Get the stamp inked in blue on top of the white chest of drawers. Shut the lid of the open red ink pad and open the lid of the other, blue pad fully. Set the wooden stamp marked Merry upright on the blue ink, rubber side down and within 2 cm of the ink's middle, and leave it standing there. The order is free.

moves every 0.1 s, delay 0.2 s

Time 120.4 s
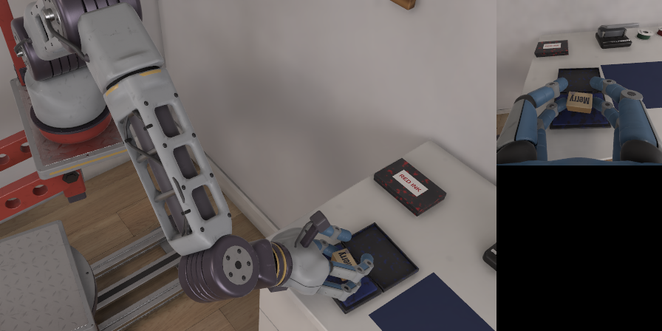C545 R538678373575550543550500413033t518476646i518524647m482526647r482474647e450592412

Rm500489497r500510497
hold
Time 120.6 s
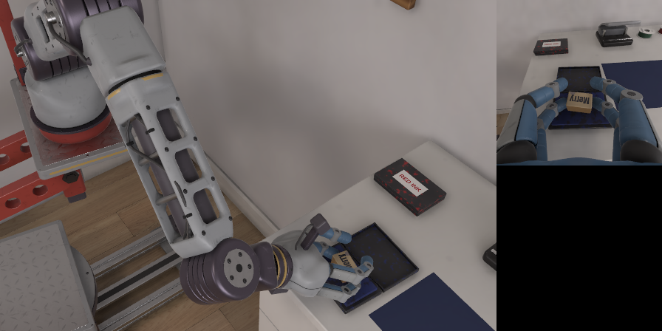C545 R538679373575550543550500413033t518476646i518524647m482526647r482474647e450593412

hold
Rt500496500i500504500m500493498r500506498
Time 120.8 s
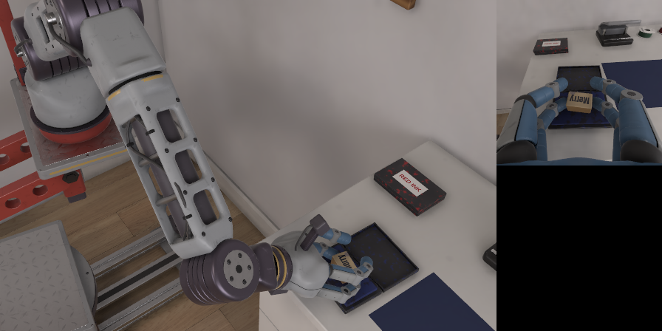C545 R538679373575550543550500413033t518476646i518524647m482526647r482474647e450593412

Rt500492500i500508500m500497498r500502498
Rt500490500i500510500m500502498r500497499
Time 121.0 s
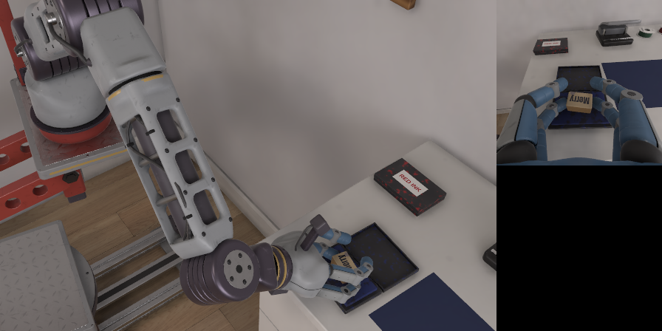C545 R538679373575550543550500413034t518475646i518525647m482526647r482474646e450593412

Rt500489500i500511500m500507499r500492499
Rt500491500i500509500m500511500r500489500
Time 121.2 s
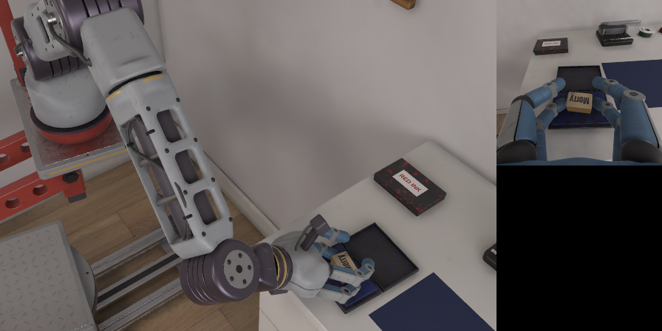C545 R538679373575550543550500413047t518468646i518531647m482527646r482472646e450593412

Rm500511501r500489501
Rm500508501
